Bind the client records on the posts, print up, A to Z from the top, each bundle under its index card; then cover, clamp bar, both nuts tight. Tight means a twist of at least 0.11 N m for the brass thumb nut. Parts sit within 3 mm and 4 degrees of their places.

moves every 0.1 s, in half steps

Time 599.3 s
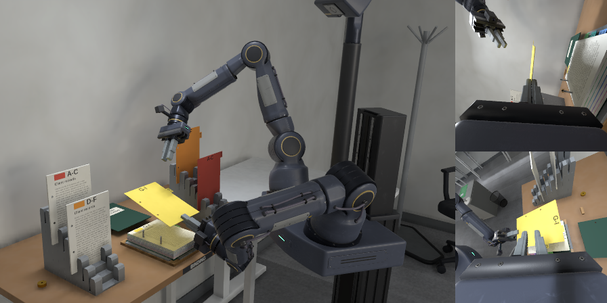C515 R453610614482573434422530554014e527521651 L470649586420475554479597514000e510611498

R521542491527498527500 L518554540478500469500
R521542491527496527500 L522560545479502468500
R517532493521498522500 L520550537485502477500
R513522495514500515500 L516536526489500485500
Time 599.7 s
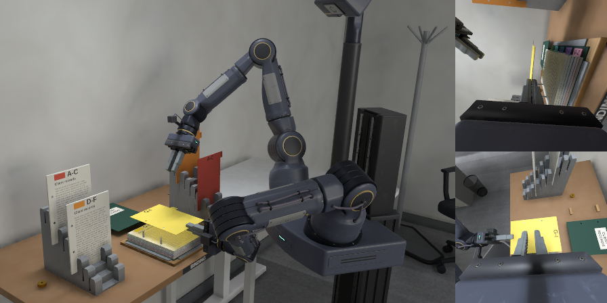C515 R457619613469579448417504556014e533520652 L474661595417500556500600500000e508611504

R508510496507500507500 L508518513494500491500
R504502498
hold
hold
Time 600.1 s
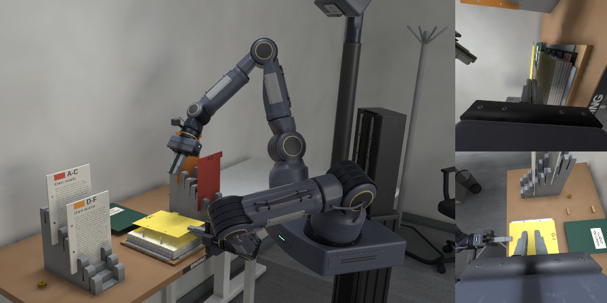C515 R458621612466580450417500556014e533519652 L474663597417505556504600497000e507611505

R485496480500500500504 L497498493
R465492456497500500500 L494498488
R446492434494500501500 L489500485500498500500
R435490422493500503500 L490500483
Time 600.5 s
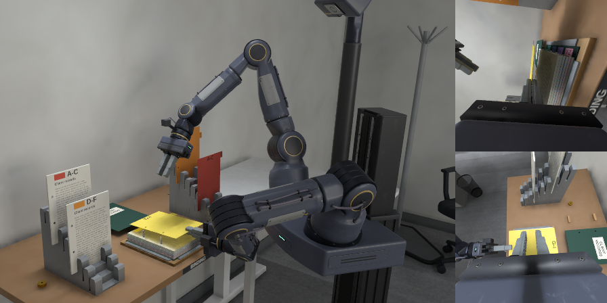C515 R449619602466578448417501556018e527521648 L472664595417505555504600497000e507610504

R432488417494500505500 L493500485
R432486417494500505500 L495498489
R432486417492500504500 L499500494
R433486418492502504500 L500502497
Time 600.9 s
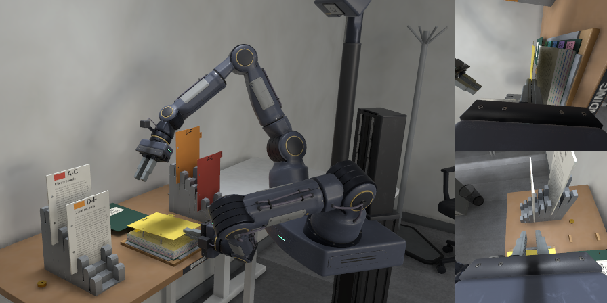C515 R433617584464575444417502556018e514525640 L471664593417505555504600497000e508609503

R430486416494502505500 L501506498
R434488421494500505500 L503508500
R448490436495500504500 L503510500
R464492457496500502500 L500508500
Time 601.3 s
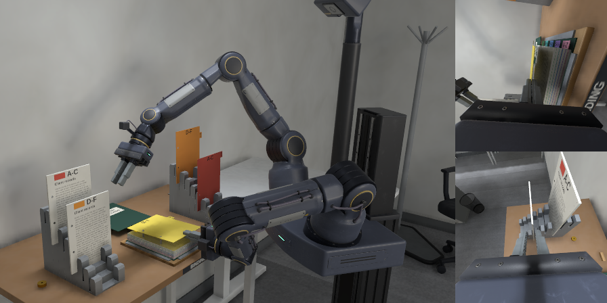C515 R420615568462572442417502556018e504530629 L471666592417505555505600497000e508611503

R483494478 L503506500
L503504500
hold
R502498501499500502500
